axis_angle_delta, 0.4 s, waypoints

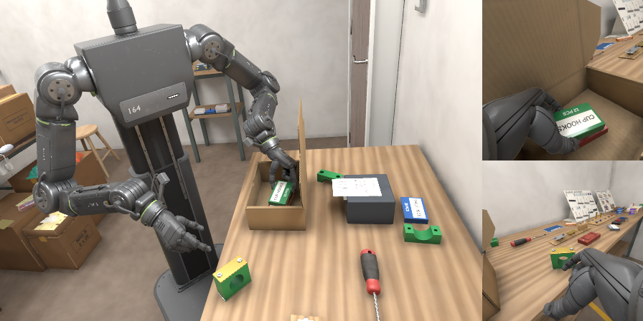R 435 -69 74, 17 68 -71, 97 -25 0, 42, tips 13 2 104, 13 76 105, 5 37 62, -8 34 56, -17 33 50. L 385 217 45, 22 -37 -90, -86 -51 0, 31, tips 12 -9 104, 12 -68 105, 5 -38 53, -9 -36 47, -18 -35 43. Base. Camera 990 -218 589, -77 40 -50, 54 83 -16

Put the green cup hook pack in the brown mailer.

right position: 0.0 0.0 0.0; gripper: 4.2; thumb: 0.0 0.0 0.0; index: 0.0 0.0 0.0; middle: 0.0 0.0 0.0; little: 0.0 -0.1 0.0
left position: -0.1 -0.1 -1.0; gripper: 3.5; thumb: 0.0 0.3 0.0; index: -0.1 -0.3 0.0; middle: 0.0 0.0 0.0; ring: 0.0 0.0 0.0; little: 0.0 0.0 0.0
